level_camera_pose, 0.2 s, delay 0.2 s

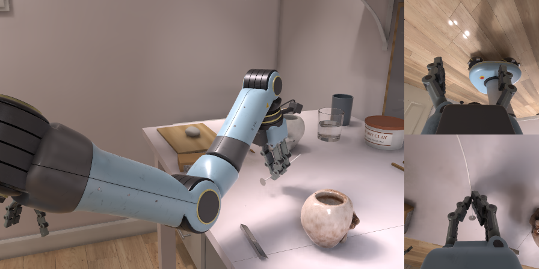R 179 425 931, 22 96 17, 64 -1 -77, 2. L -492 658 1045, -6 99 -12, 90 0 -44, 104. Camera 1222, 0 33 94, 100 0 0
R545606483522596517564499423002 L377665511494599488590500456104

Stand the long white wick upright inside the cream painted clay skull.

R539602477544583533563498423000
